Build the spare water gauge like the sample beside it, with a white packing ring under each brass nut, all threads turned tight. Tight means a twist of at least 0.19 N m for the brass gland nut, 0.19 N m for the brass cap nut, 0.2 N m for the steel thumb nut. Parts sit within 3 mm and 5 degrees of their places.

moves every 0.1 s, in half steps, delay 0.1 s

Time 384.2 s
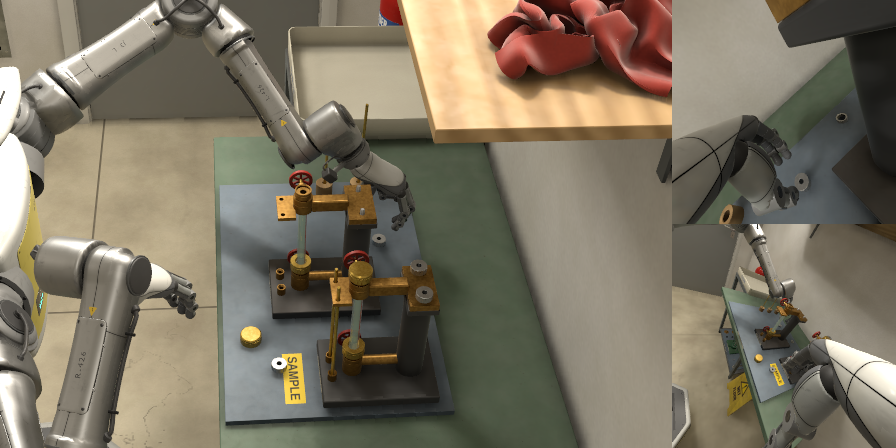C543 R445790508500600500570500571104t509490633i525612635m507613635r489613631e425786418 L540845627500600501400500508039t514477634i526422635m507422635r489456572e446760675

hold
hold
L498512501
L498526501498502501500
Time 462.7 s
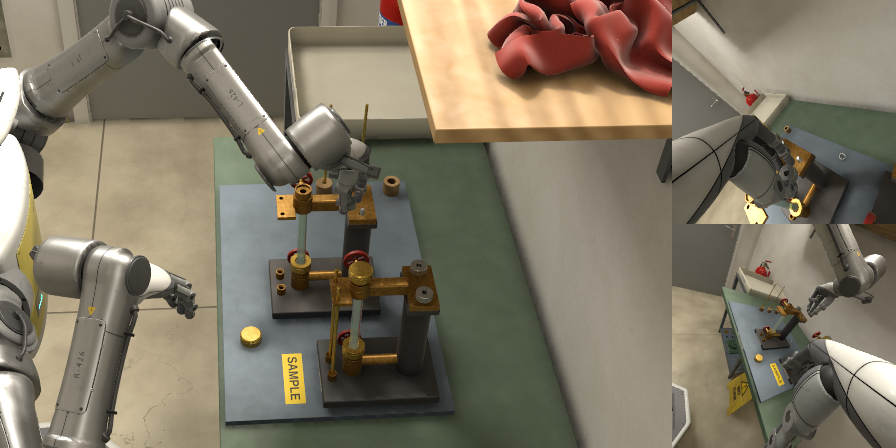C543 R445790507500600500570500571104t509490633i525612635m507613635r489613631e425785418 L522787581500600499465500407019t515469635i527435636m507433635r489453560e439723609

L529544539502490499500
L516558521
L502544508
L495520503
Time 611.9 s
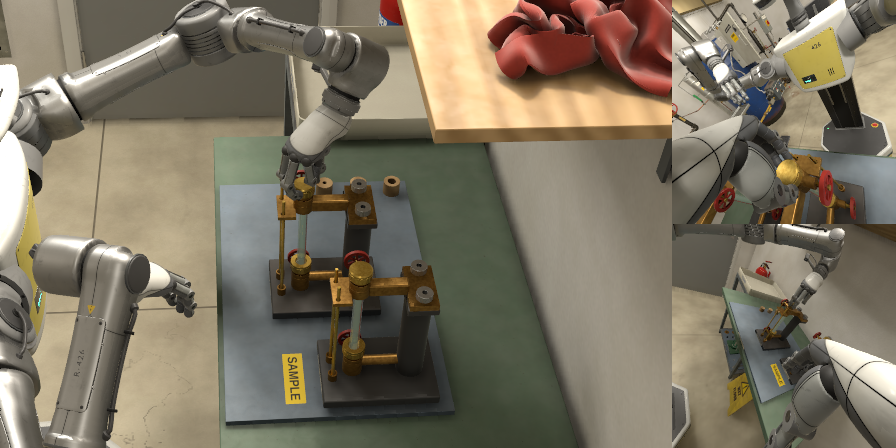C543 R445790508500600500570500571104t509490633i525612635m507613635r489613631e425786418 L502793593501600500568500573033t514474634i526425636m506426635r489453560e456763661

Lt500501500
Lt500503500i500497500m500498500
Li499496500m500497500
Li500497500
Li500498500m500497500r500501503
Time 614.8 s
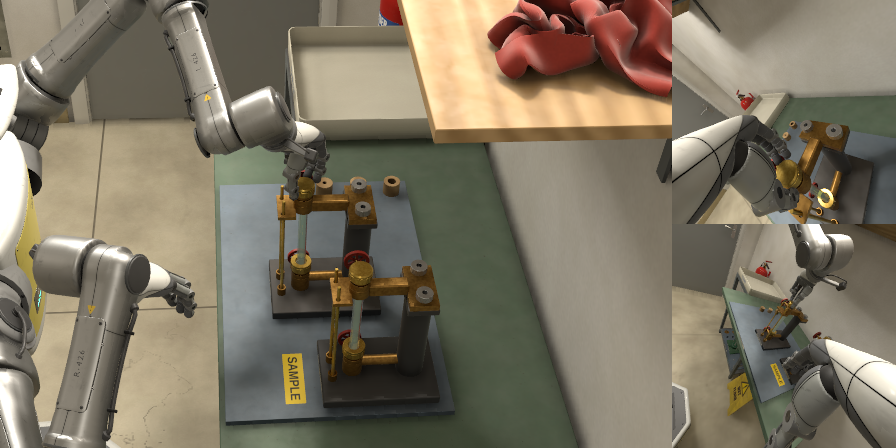C543 R445790508500600500570500571104t509490633i525612635m507613635r489613631e425786418 L502794593501600499456500410042t514478634i525420635m506420635r489457571e435721641

L497498502502486499500
hold
hold
Lt500499500i500502500m500502500
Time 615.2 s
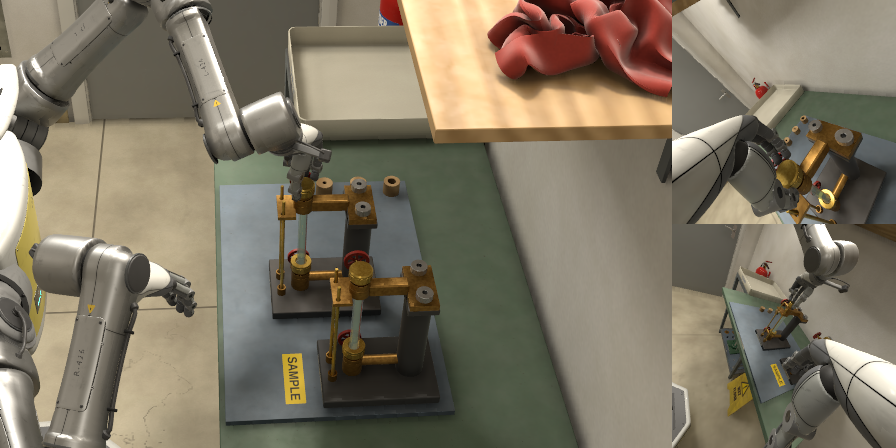C543 R444790508500600500570500571104t509490633i525612635m507613635r489613631e425786418 L501794593501600500467501405042t514478634i525420635m506420635r489457571e437721636

Lt501496501i500505500m500505500
L498498501i500505500
Lt501496500i500505500m500505500
L497498502t500500499i500505500m500505500
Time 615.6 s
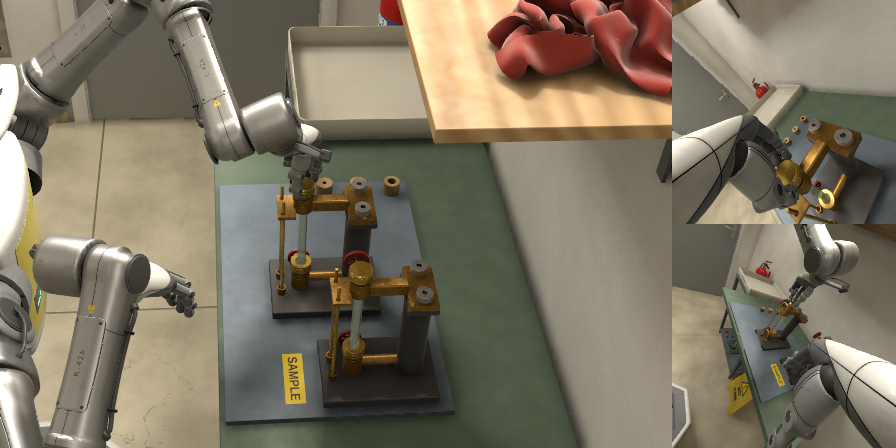C543 R445790508500600500570500571104t509490633i525612635m507613635r489613631e425786418 L502794593501600500467501406035t514476635i525425635m506424635r489457571e437721635

Li500505500m500505500
Lt500499500i500501500m501500500
Lt501493499i500502499m500501499
Lt501488498i499504498m500503498r500500497
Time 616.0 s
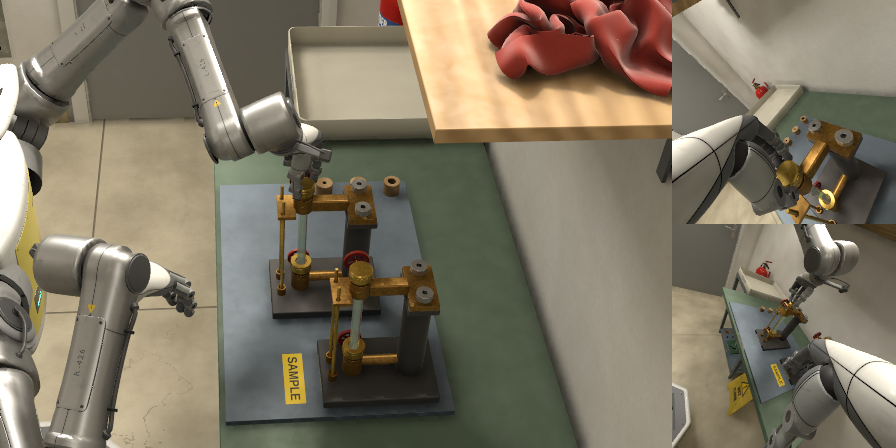C543 R445790508500600500570500571104t509490633i525612635m507613635r489613631e425786418 L502794593501600500467501406034t514477634i526427636m507427636r489457571e437721635

Lt501485497i499506498m500506498
L497498502500504500500t501487497i499507498m500506498r500500497
L498498504500526500500t501488498r500500497
L498498504500554500500t501488498r500500497e487500546
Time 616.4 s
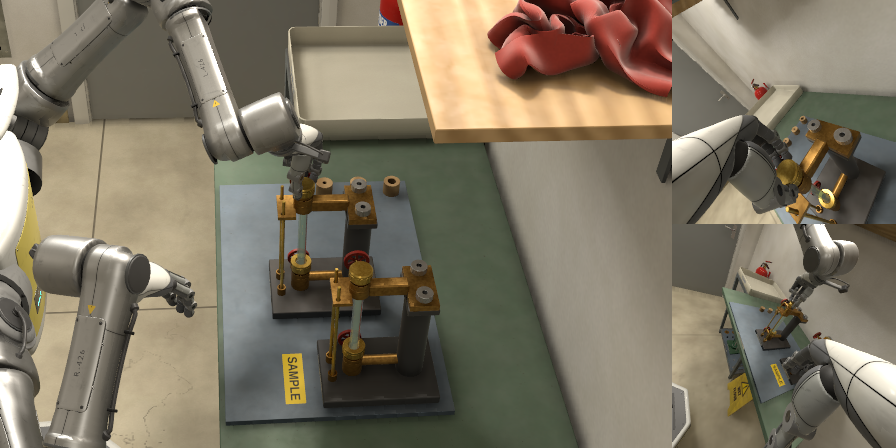C543 R445790508500600500570500571104t509490633i525612635m507613635r489613631e425786418 L502794593501600500464501407031t515474634i526426635m507427635r489457568e437721636

L498498504500578500500t501488498r500500497
L498498504500594500500t501488497r500499497
L498498504500600500500t501488497r500499497e481528603
L497498502500602500500t501488497r500499497
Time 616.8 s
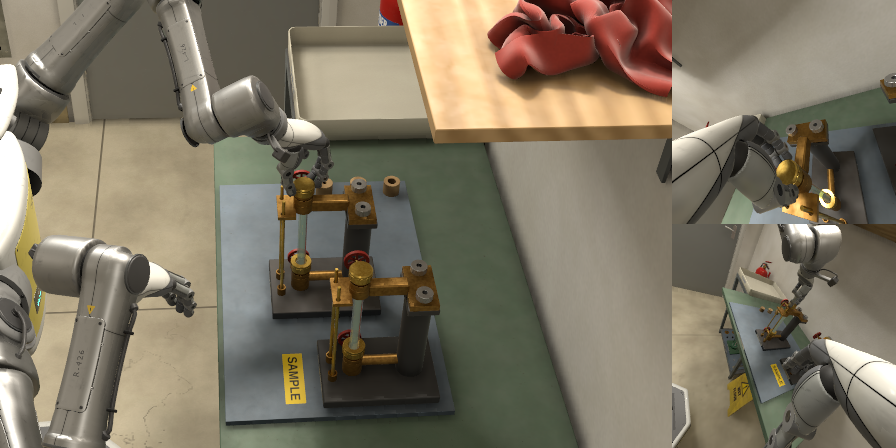C543 R445790508500600500570500571104t509490633i525612635m507613635r489613631e425786418 L502794593500600501417501445031t515474634i526427635m507428635r489456564e433723651

L497498502498602501500t501487498
L497498502498602501500t501488498i499507499r500499498e483550591
L497498502498602501500t501488498
L497498502498602501500t501488497r500498499
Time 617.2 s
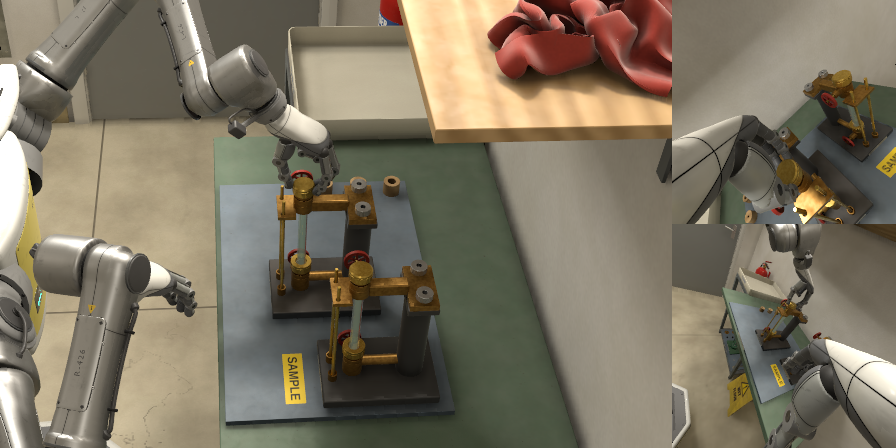C543 R445790508500600500570500571104t509490633i525612635m507613635r489613631e425786418 L502794593500600502402500518031t515473634i526426635m507427635r489455561e429732671

L498498504498600501500t501489497
L498498504498600501500t501489497
L498498504498602501500t500489498i499508498e538560510
L498498504498602501500t500489498
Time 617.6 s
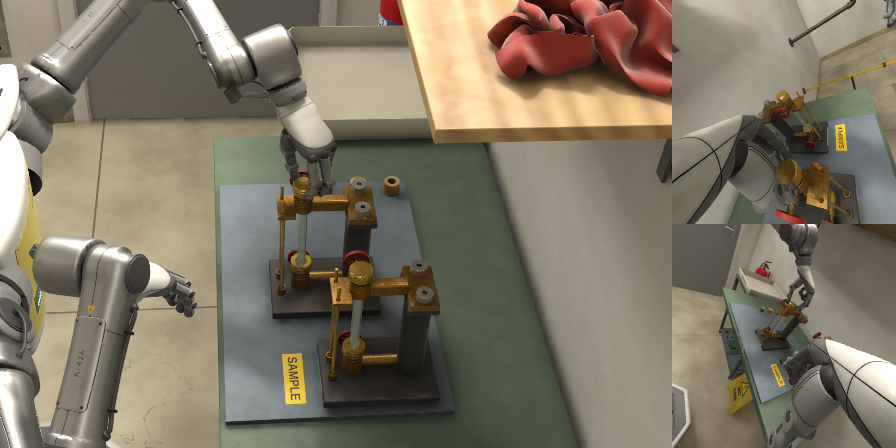C543 R445790508500600500570500571104t509490633i525612635m507613635r489613631e425786418 L502794593501600502449499586031t515473634i526426636m507427635r489453560e432746682

L497498502499602503500t500489498
L497498502499602503500t500489498e574560453
L497498502499602503500t500489497
L497498502501600502500t500489497e570538421
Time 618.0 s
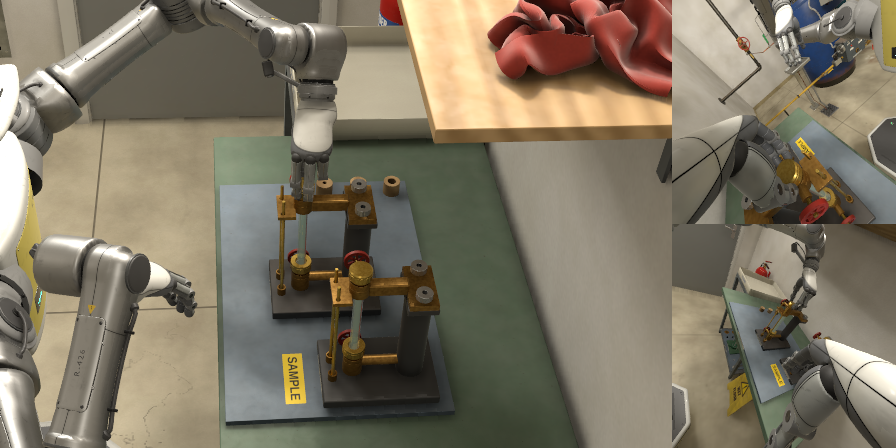C543 R445790508500600500570500571104t509490633i525612635m507613635r489613631e425786418 L502794593502600500513499599031t515473634i526426636m507427635r489453560e443756677

L497498502501588502500t500489497
L497498502501570502500t500489498
L498498504502540503500t500489498
Lt500489498
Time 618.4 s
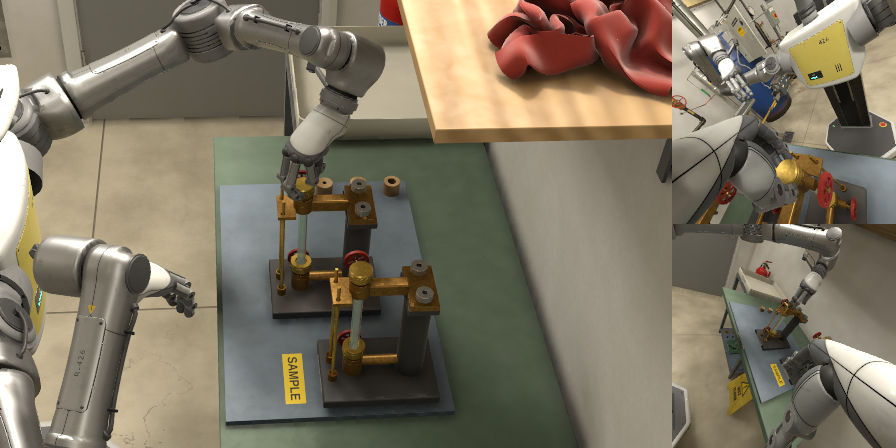C543 R445790508500600500570500571104t509490633i525612635m507613635r489613631e425786418 L502794593501600499567500574031t515473634i526426635m507427635r489453560e455763661

Lt500489497
L495496503502502499500t500489497
Lt500489497
L497496502500500500500t500492498i499506498m500505498
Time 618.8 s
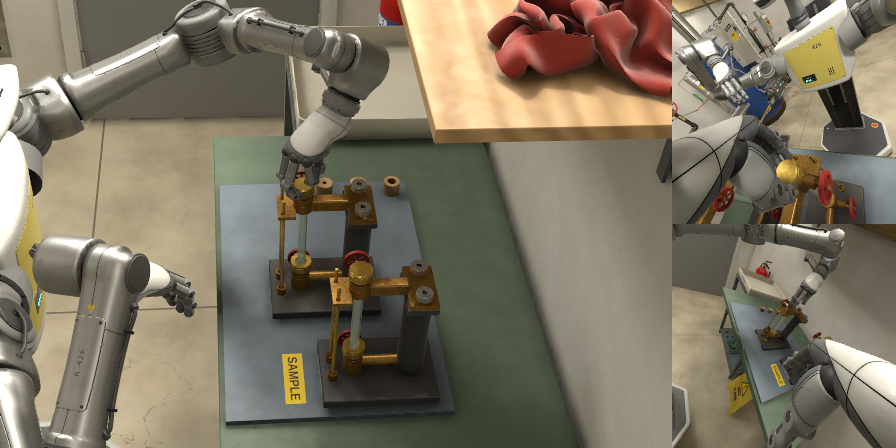C543 R445790508500600500570500571104t509490633i525612635m507613635r489613631e425786418 L502794593501600500568499573031t515474634i526426635m507427635r489453560e456763661

Lt500497500i500502500m500502500
Lt500500501i500499500m500499500
Lt500501500
Li500499500m500499500
Lt500501499i500499500m500499500
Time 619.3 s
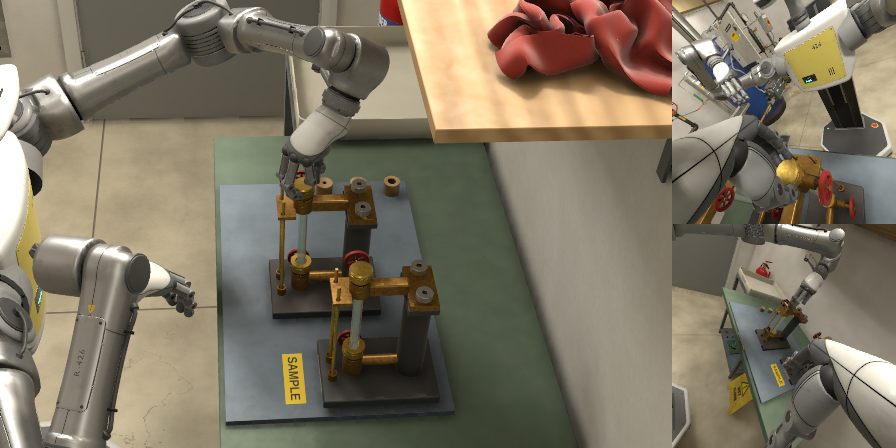C543 R445790508500600500570500571104t509490633i525612635m507613635r489613631e425786418 L502793593501600500568499574034t514475634i526425636m507425636r489453560e456763661

Lt500503500i500497500m500497500
Lt499504500i500495500m500494500r500501503
Lr500503506
Lm500497500r500503507
Lr500502507
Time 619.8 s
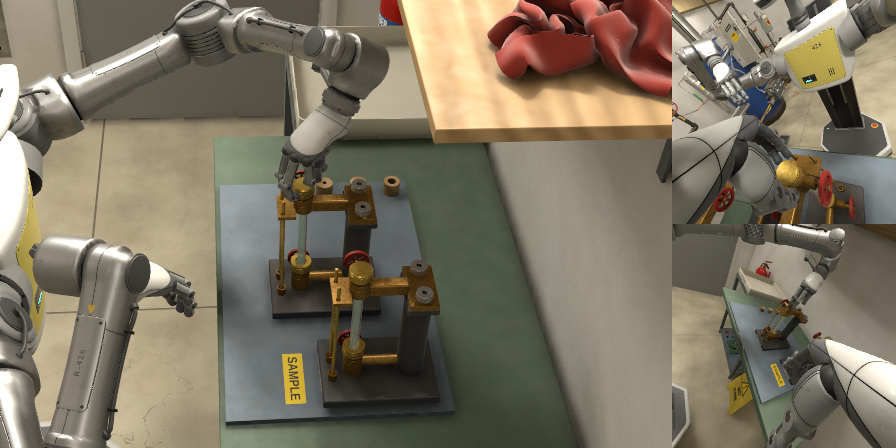C543 R445790508500600500570500571104t509490633i525612635m507613635r489613631e425786418 L502793593501600500568499574044t514479634i526420636m507419636r489455565e456763660

hold
L498498504500496500500r500500503
L498498504500472500500e487490521
L497500502499444498500r500500501
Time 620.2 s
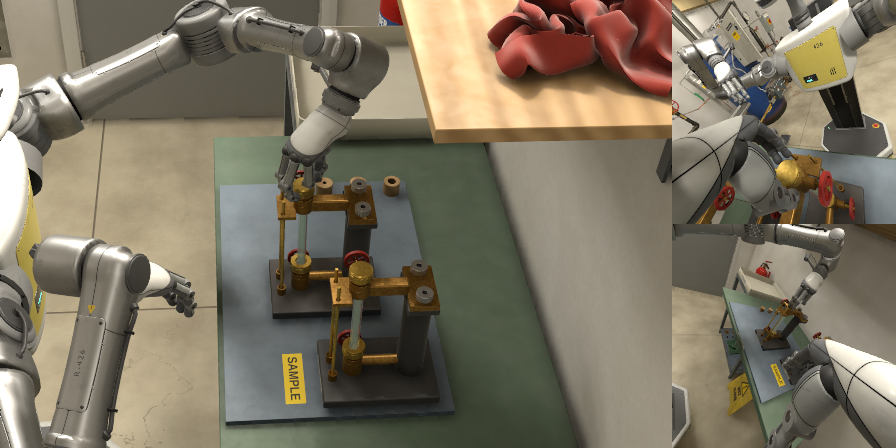C543 R445790508500600500570500571104t509490633i525612635m507613635r489613631e425786418 L502793593500600501565499576044t514479634i526419636m507419636r489457570e456763661

L495498503499422498500
L496498505499406498500e442470572
L498498504497400499500
L497498502496398498500e430446551
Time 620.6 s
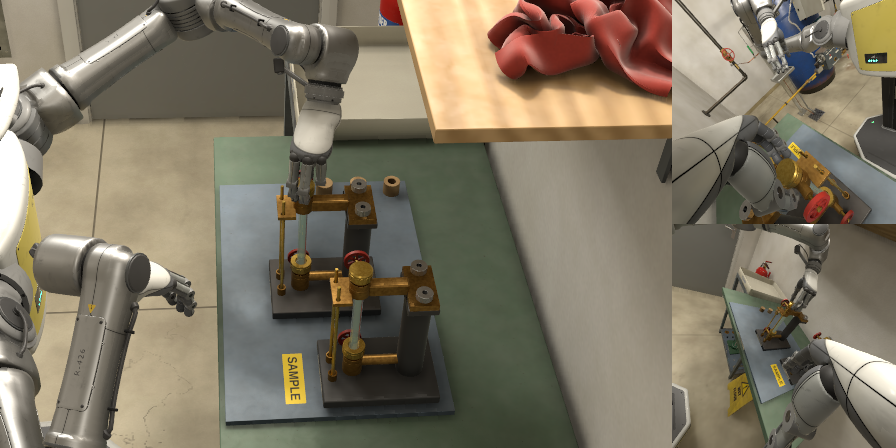C543 R445790509500600500570500571104t509490633i525612635m507613635r489613631e425786418 L502794593500600502509498600044t514479634i526419636m507419636r489457571e446758674

L496498500498398497500
L496496500498398497500
L496496500496400498500
L496498500496400498500
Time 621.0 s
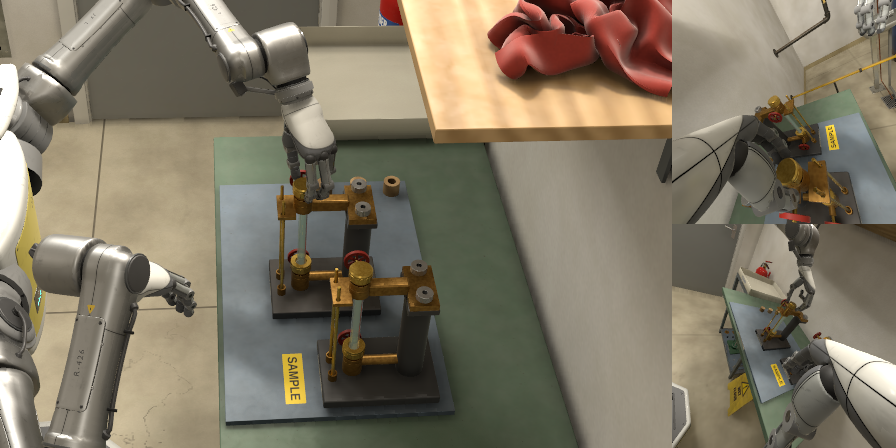C543 R444790508500600500570500571104t509490633i525612635m507613635r489613631e425786418 L502794593500600501437499578044t514479634i526419636m507419636r489457571e432745681

L496498500499398498500e483440462
L497498499501398497500
L500498500501398497500e509448428
L498498501501398497500
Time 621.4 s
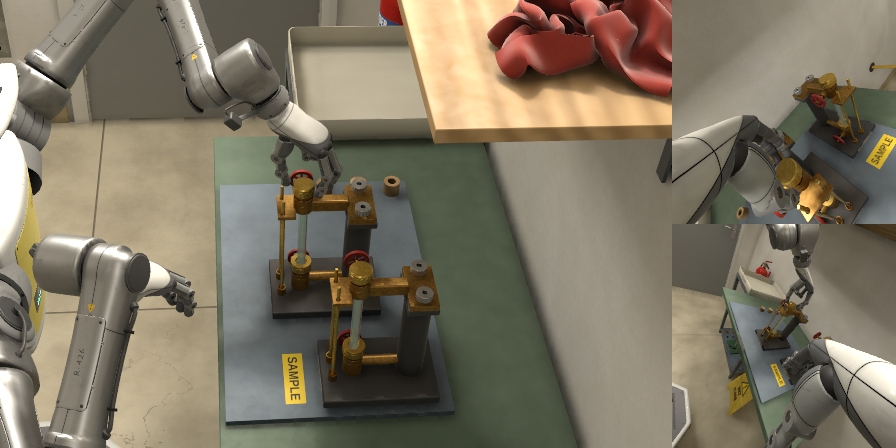C543 R445790508500600500570500571104t509490633i525612635m507613635r489613631e425786418 L501794593499600500401499513044t514479634i526419636m507419636r489457571e427732674

L498496501501398497500
L498496501502398499500e522458390
L497498502502398499500
L496496500503400498500
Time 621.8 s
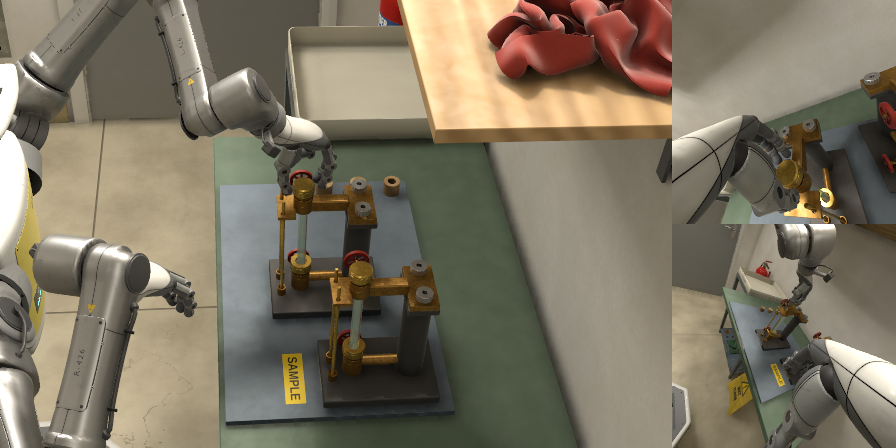C543 R445790508500600500570500571104t509490633i525612635m507613635r489613631e425786418 L502794593500600499419499441044t514479634i526419636m507419636r489457571e431723655

L497498502502412499500e521492400
L498498501503432501500
L497496502503460501500
hold
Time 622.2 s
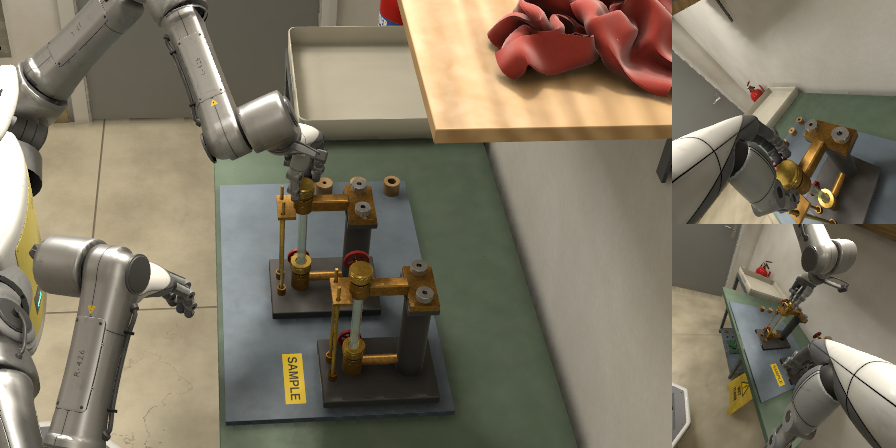C543 R445790508500600500570500571104t509490633i525612635m507613635r489613631e425786418 L502794593501600500465500406044t514479634i526419636m507419636r489457571e435720635

hold
hold
Lt500498500i500503500m500503500
Lt501495500i500506500m500506500
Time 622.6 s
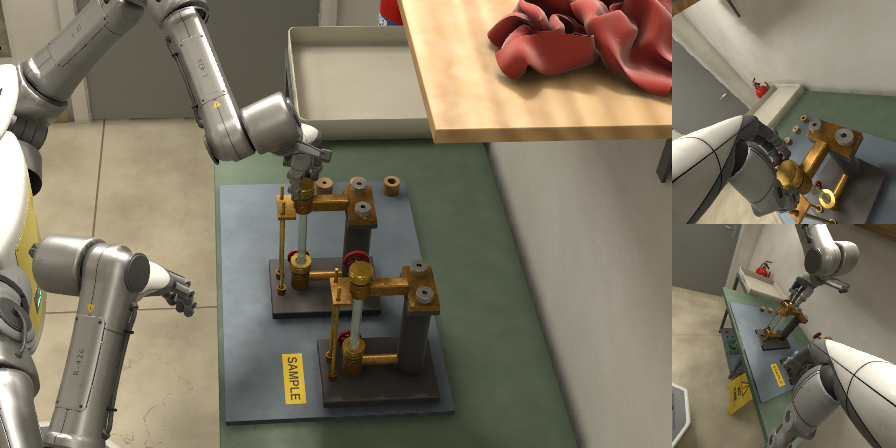C543 R444790508500600500570500571104t509490633i525612635m507613635r489613631e425786418 L501794593501600500468501405044t514479634i526419636m507419636r489457571e435720633

hold
Lt501496500i500506500m500506500
Lt500501500i500506500m500506500
Li500506500m500506500
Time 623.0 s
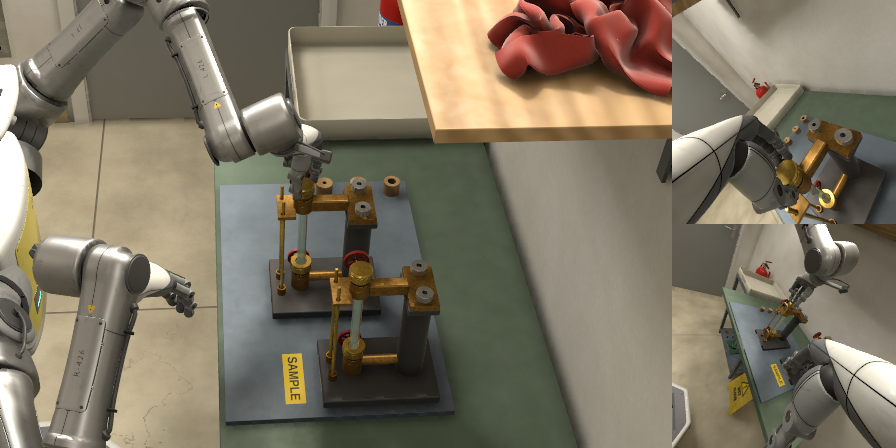C543 R445790508500600500570500571104t509490633i525612635m507613635r489613631e425786418 L502794593500600501468501405034t514476634i526426636m507426636r489457571e435720633

Lt500497499i499502499m500502499
Lt501490498i499503498m500502498r500500499
Lt501485497i499504498m500504497r500500497
Lt501486498i499506499m500505498
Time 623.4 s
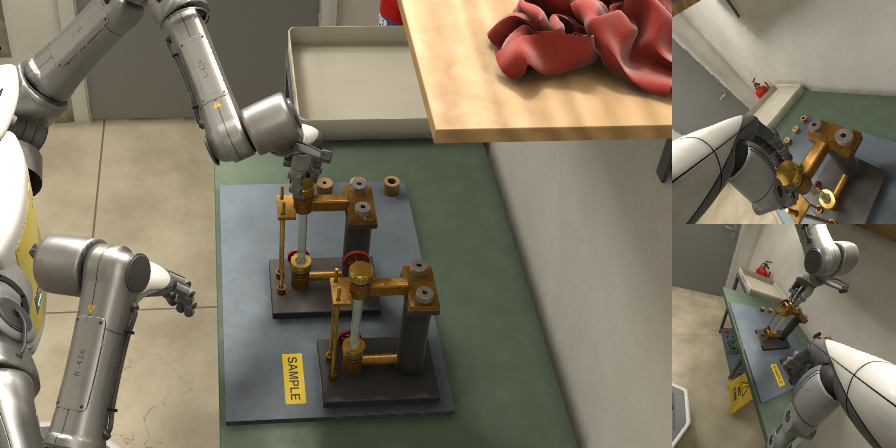C543 R445790508500600500570500571104t509490633i525612635m507613635r489613631e425786418 L502794593500600501468501405032t514475634i526427635m507427635r489457570e435720633

L497498502500504500500t501488498i499507499m500506498r500500497
L498498504500528500500t501488498r500500497
L498498504500554500500t501489497r500500497
L498498504499578498500t501488497r500500497
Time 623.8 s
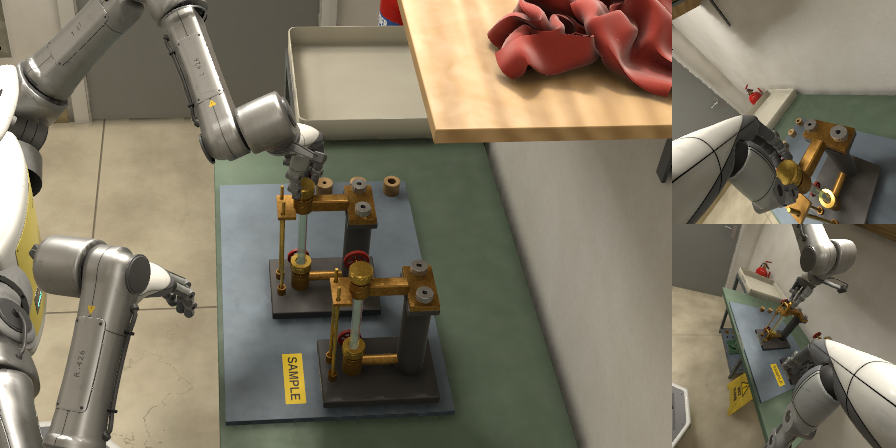C543 R445790508500600500570500571104t509490633i525612635m507613635r489613631e425786418 L502794593500600501454501411031t515474634i526427636m507427635r489456566e435720636

L498498504498594501500t501488497r500499497e481514596
L498498504498600501500t501488497r500499497
L497498502500602500500t500488498r500499497
L497498502499602498500t500488498r500499498e482544600
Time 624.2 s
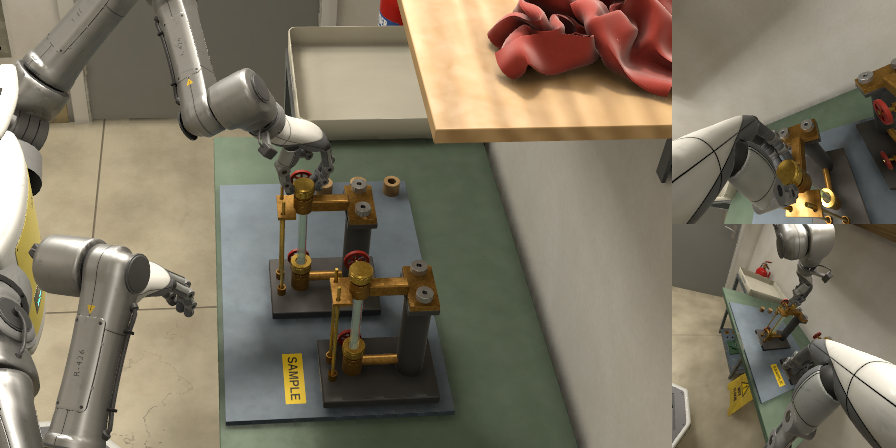C543 R445790508500600500570500571104t509490633i525612635m507613635r489613631e425786418 L502794593500600501408500462031t515474634i526427636m507427635r489456563e431723655

L497498502498600501500t500488498
L497498502498600501500t500488497r500498499
L498498504498602501500t500489498
L498498504498602501500t500489498
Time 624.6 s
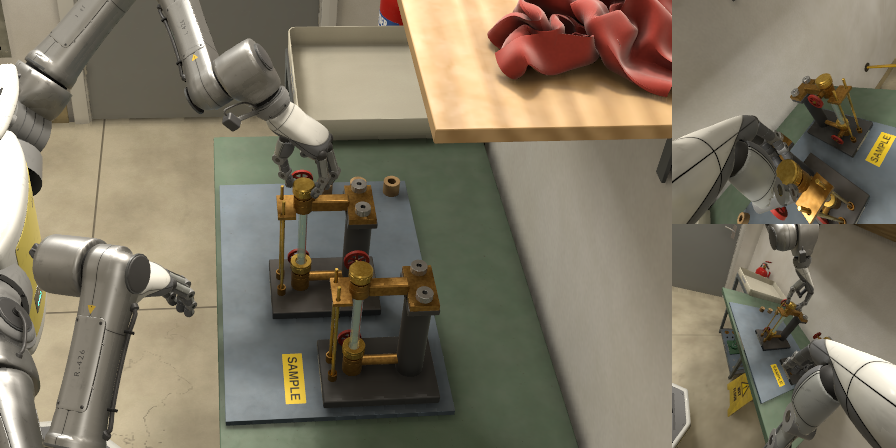C543 R445790508500600500570500571104t509490633i525612635m507613635r489613631e425786418 L502794593500600502407500536031t515474634i526427636m507427635r489454561e427733674

L498498504498602501500t500489498
L498498504498602501500t500489497e541562511
L498498504498602501500t500489498
L497498502499602503500t500489498
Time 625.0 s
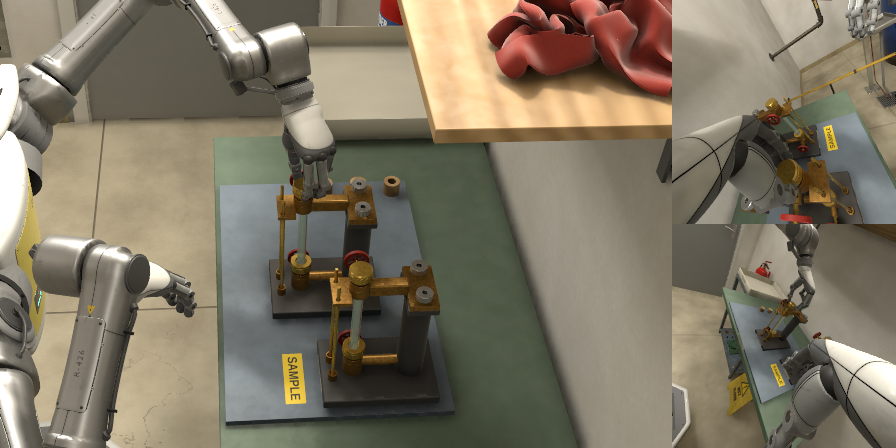C543 R445790508500600500570500571104t509490633i525612635m507613635r489613631e425786418 L502794593502600501458499591031t515474634i526426636m507427635r489453560e432745681

L497498502499602503500t500489498e575562454
L497498502499602503500t500489498
L497498502501598502500t500489498e571540422
L497498502502588503500t500489497
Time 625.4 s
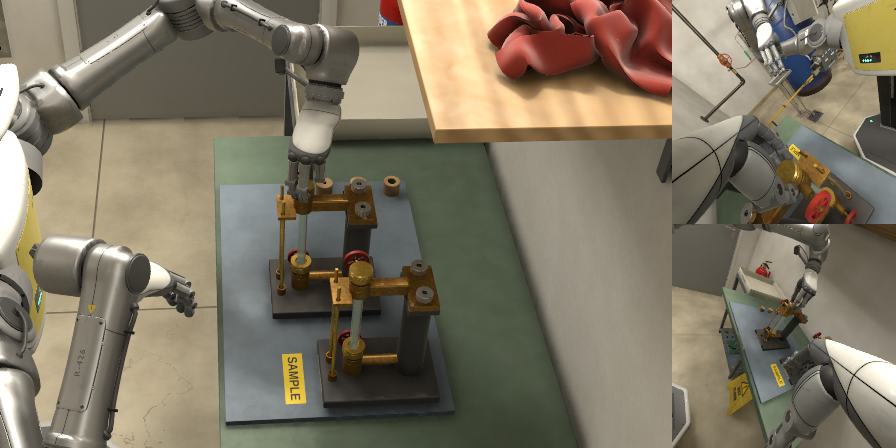C543 R445790508500600500570500571104t509490633i525612635m507613635r489613631e425786418 L502794593502600500532499595031t515473634i526426636m507427635r489453560e446758674

L497498502502570503500t500490497
L498498504501540502500t500489497
Lt500489498
Lt500489498e503494489
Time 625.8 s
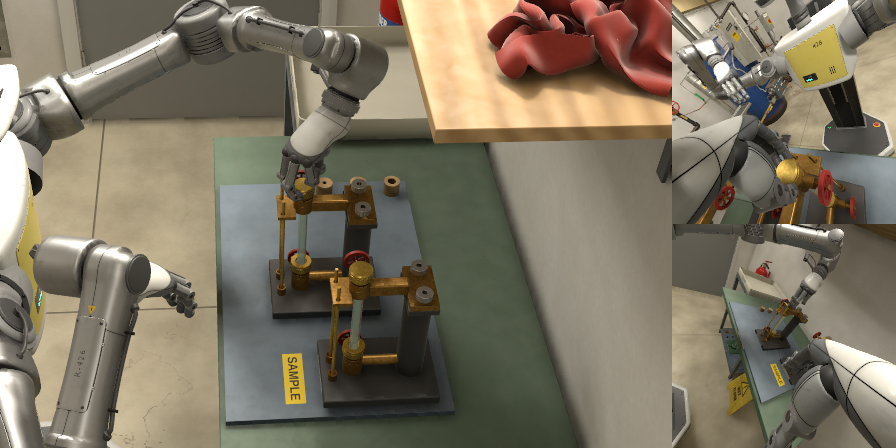C543 R445790508500600500570500571104t509490633i525612635m507613635r489613631e425786418 L502794593501600500567500574031t515473634i526427636m507427635r489453560e455763662

Lt500489498
Lt500489498
Lt500492498i499506498m500505498
L497496502t500497500i500502500m500502500
Lt500501500i500499500m500499500
hold
Lt500501500i500499500m500499500
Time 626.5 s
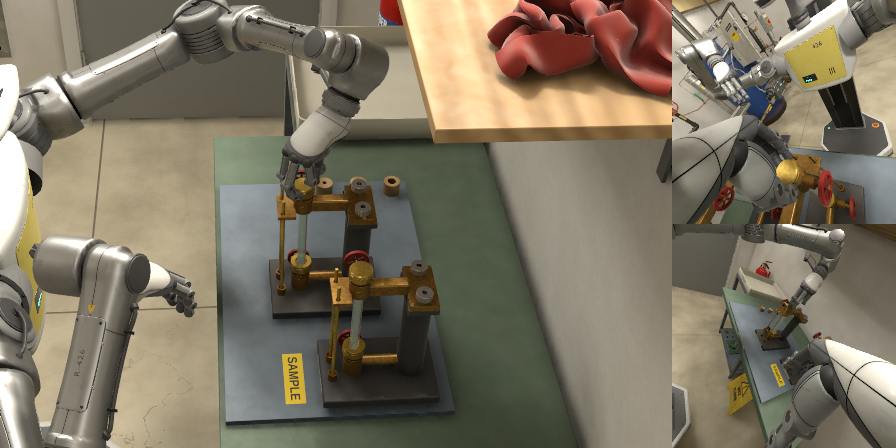C543 R445790508500600500570500571104t509490633i525612635m507613635r489613631e425786418 L502794593501600500567499574035t514475634i526425636m507425636r489453560e455762661

Li500499500m500499500
Lt500503500i500497500m500497500
Lt499505500i500494500m500493500r500501503
Lm500495500r500501506
Lt500502500i499497500r500501506
Lr500501506
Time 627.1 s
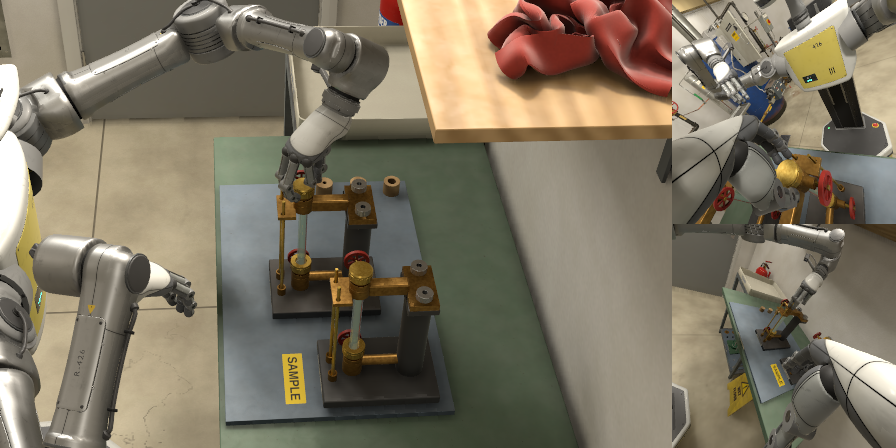C543 R445790508500600500570500571104t509490633i525612635m507613635r489613631e425786418 L502794593501600500567499574044t514479634i526420636m507419636r489454563e455762661

Lr500502505
Li500501499r500502504
hold
L497498502500496500500
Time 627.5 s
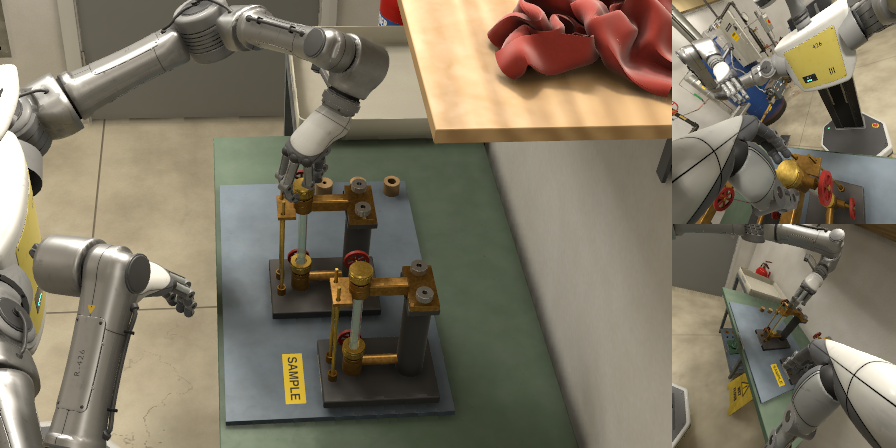C543 R445790508500600500570500571104t509490633i525612635m507613635r489613631e425786418 L502794593501600500567499574045t514480634i525419636m507419636r489456570e455762661

L498498504500474500500
L498500504500446500500
L495500503499422498500e455480567
L495498503499406498500
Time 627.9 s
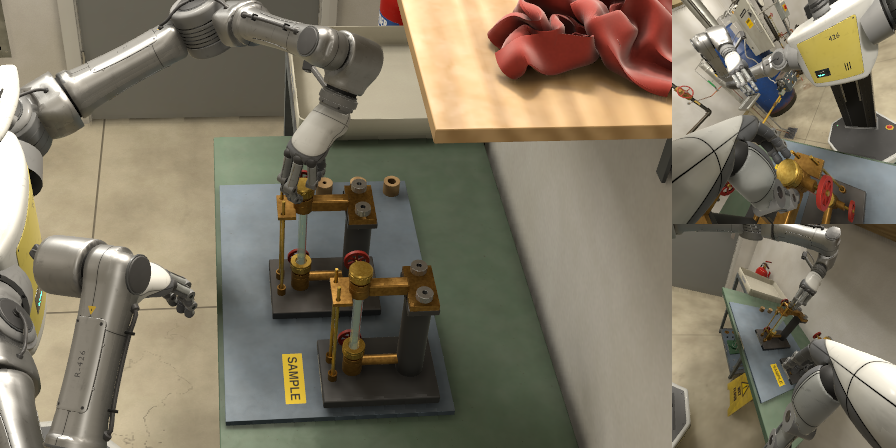C543 R445790508500600500570500571104t509490633i525612635m507613635r489613631e425786418 L502794593500600501551499586044t514480634i526420635m507419636r489457571e452761666

L495496503497400499500e432458567
L497498502496398498500
L498498501498398497500e429436534
L497498499498398497500
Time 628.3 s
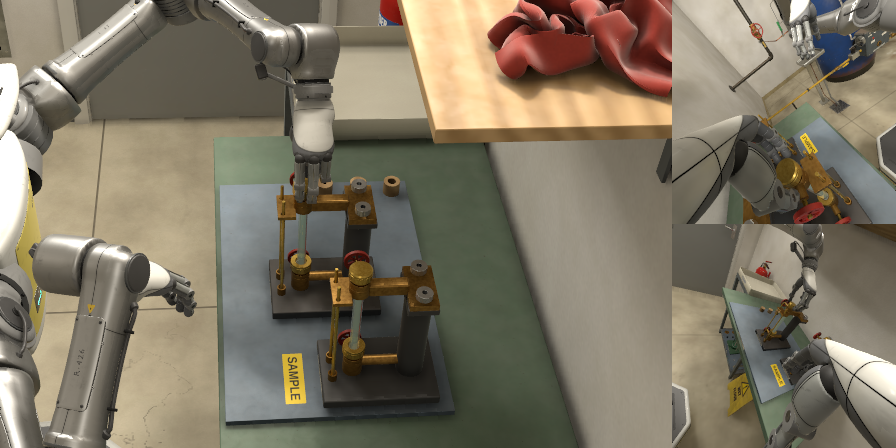C543 R444790508500600500570500571104t509490633i525612635m507613635r489613631e425786418 L502794593500600502481498598044t514480634i526420635m507419636r489457571e438751679

L496498500496398498500
L496498500496398498500
L496498500499398498500e481438458
L497498499501400497500
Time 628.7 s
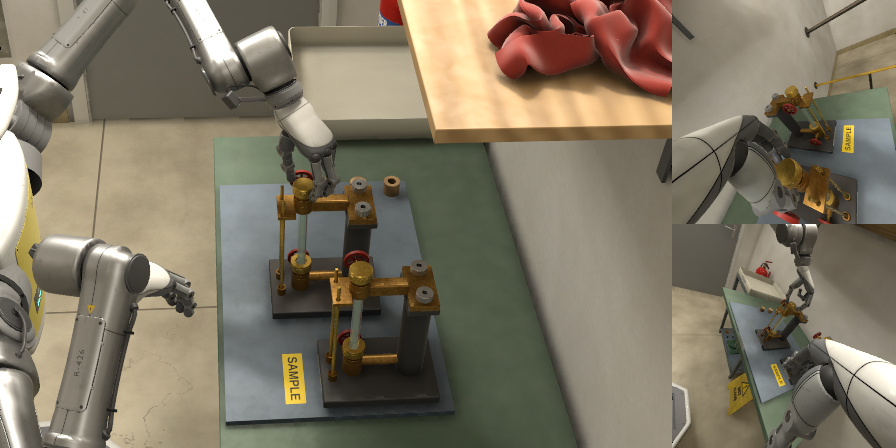C543 R444790508500600500570500571104t509490633i525612635m507613635r489613631e425786418 L502794593499600500418499557044t514480634i526420635m507419636r489457571e427737679

L498498501501400497500
L498498501501398497500e514450411
L498498501501398497500
L498496501501398497500e520460387
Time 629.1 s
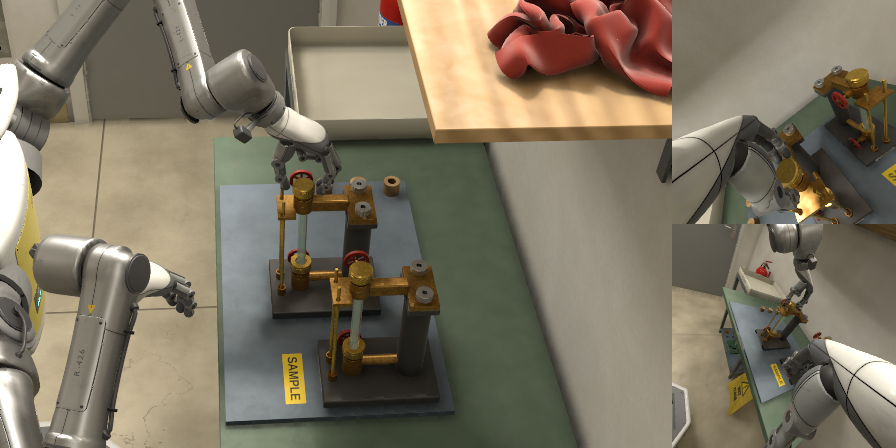C543 R445790508500600500570500571104t509490633i525612635m507613635r489613631e425786418 L501794593500600500401499485044t514480634i526420635m507419636r489457571e427725664

L498498501502398499500
L498498501502400499500
L497498502502412499500e523492399
L497498502503430501500
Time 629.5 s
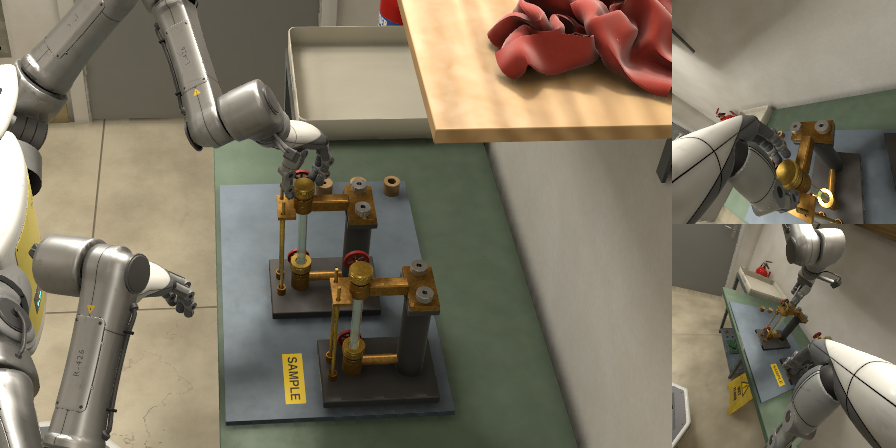C543 R445790508500600500570500571104t509490633i525612635m507613635r489613631e425786418 L502794593501600499439500421044t514480634i526420635m507419636r489457571e432719642

L496496500503460501500
hold
hold
hold
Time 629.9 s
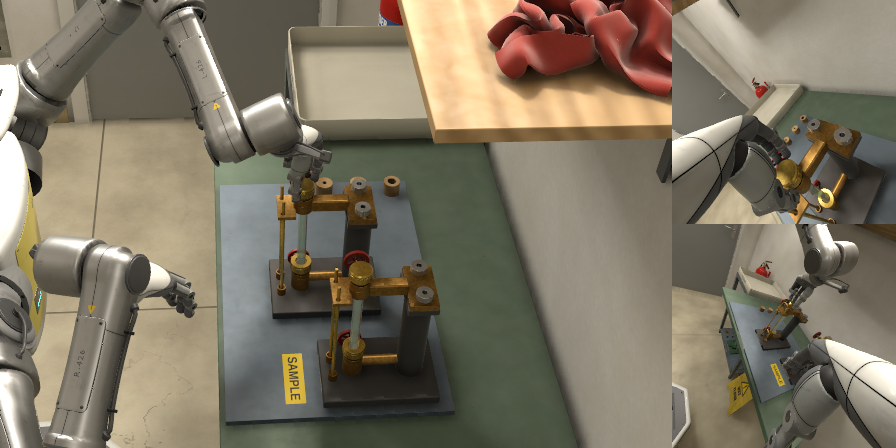C543 R445790508500600500570500571104t509490633i525612635m507613635r489613631e425785418 L502794593501600500468500405044t514480634i526420635m507419636r489457571e434718632

Lt500498500i500501500m500503499
L498500501t501495500i500504500m500506499
Lt501495500
Lt501495500i500504500m500505500
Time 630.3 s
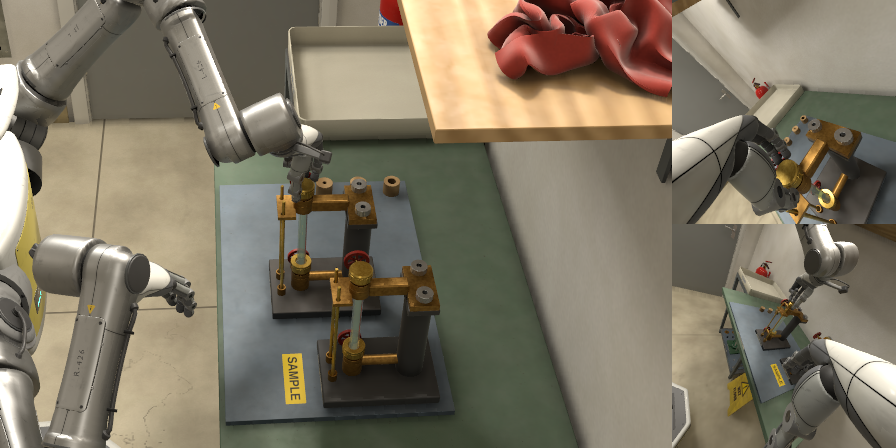C543 R445790508500600500570500571104t509490633i525612635m507613635r489613631e425786418 L502794593501600501467501405040t514478634i526421635m507422635r489457571e434718632

Lt501496500i500504500m500504500
Lt500501500i500504500m500504500
Li500504500m500499500
Lt500497499i500499500m500501499
Lt501490499i500501500m500503499r500500499
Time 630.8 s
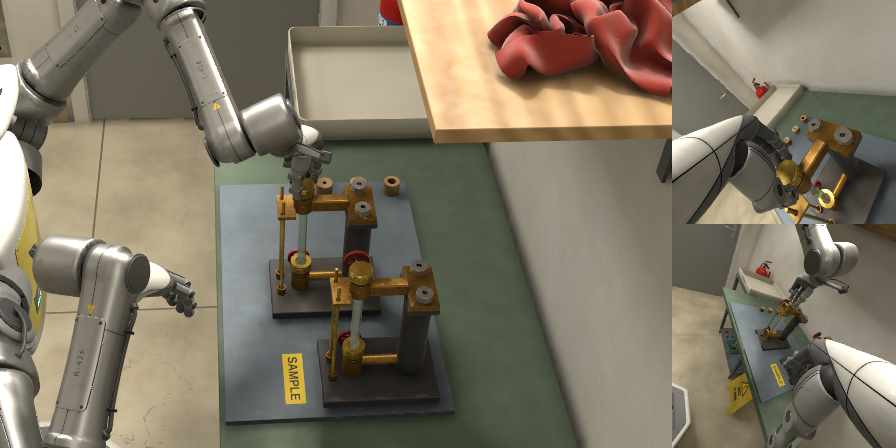C543 R445790508500600500570500571104t509490633i525612635m507613635r489613631e425786418 L502794593501600501467501405034t514477634i526427635m507426635r489457571e434718632

L497498502t501486497i499503499m500506498r500500497
L497498502500504500500t501489498m500504499
L498498504500526500500t501490498i499504499m500505499r500500497
L499498505500554500500t501490498r500500497
